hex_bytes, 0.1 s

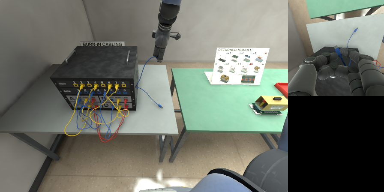R 77 358 666, -8 94 35, -15 33 -93, 0, tips 0 -5 169, 15 21 178, -15 -25 119. Base. Head -14 46. Camera 1571, 0 73 69, 100 0 0

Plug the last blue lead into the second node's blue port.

7ED7DA7248C180370CFFF800800800800800800800800800800800800800800
